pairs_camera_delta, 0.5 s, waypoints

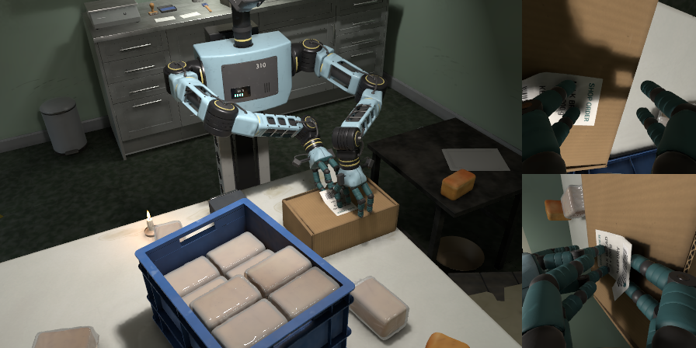R 226 41 1544, 37 87 -32, -17 40 90, 37, tips 18 -24 131, 19 30 130, -19 25 131, -19 -24 131. L 283 97 1477, 18 90 40, 56 25 -79, 72, tips 19 43 131, 19 -45 131, -19 -44 131, -19 43 131. Base. Camera 1064, -6 -82 -57

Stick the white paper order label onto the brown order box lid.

R: position x=-4 y=-7 z=+8 rotation rx=-0.2 ry=-0.1 rz=+0.0 grip=-7 thumb thumb_x=+0 thumb_y=+0 thumb_z=+0 index index_x=+0 index_y=-7 index_z=+1 middle middle_x=+0 middle_y=+0 middle_z=-1 ring ring_x=+0 ring_y=-1 ring_z=+0 | L: position x=+1 y=+4 z=+2 rotation rx=-0.5 ry=+0.3 rz=-0.5 grip=+1 thumb thumb_x=+0 thumb_y=-1 thumb_z=+0 index index_x=+0 index_y=+0 index_z=+1 middle middle_x=+0 middle_y=-1 middle_z=+0 ring ring_x=+0 ring_y=+0 ring_z=+0 | base forward=+0 left=+0 turn_left=+0.0
